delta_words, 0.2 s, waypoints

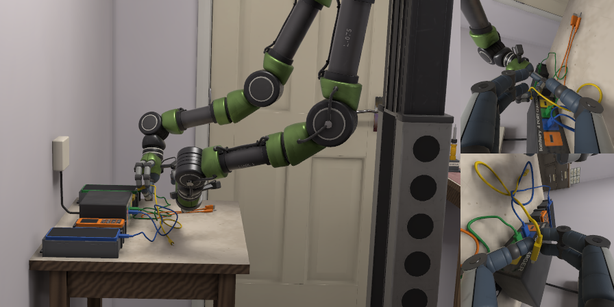R -221 438 1872, -7 36 -93, -11 -93 -35, 4, tips 0 -11 128, 12 10 130, -12 10 130. L -120 420 1824, -23 13 96, 18 98 -9, 24, tips 0 21 146, 12 -20 147, -12 -19 147. Base. Camera 1347, 1 17 98, 100 -3 0

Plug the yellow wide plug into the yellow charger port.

R left 15 down 5 away 4 tipnear 1 cw 4 tipleft 2 close 2t500501499i500500499m500498499 L left 16 up 2 away 1 tipnear 11 cw 2 tipleft 7 close 1t500500500i500500500m500500500
